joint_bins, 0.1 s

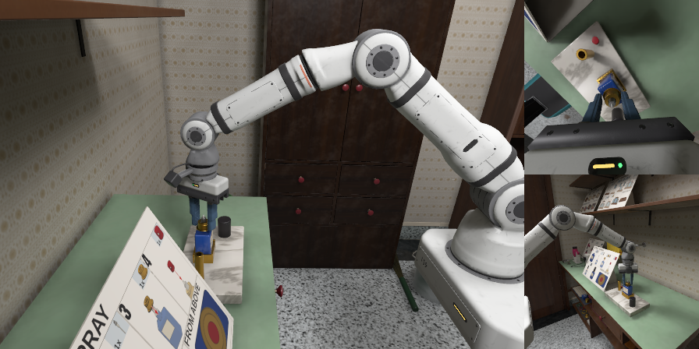R joints 8 45 77 0 58 113, 698 -89 125, 0 0 -100, 86 -50 0, 35. Torso joints 444. Camera 608 629 573, -5 -91 -41, -100 4 4

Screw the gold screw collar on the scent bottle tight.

128 128 128 128 128 128 88 128
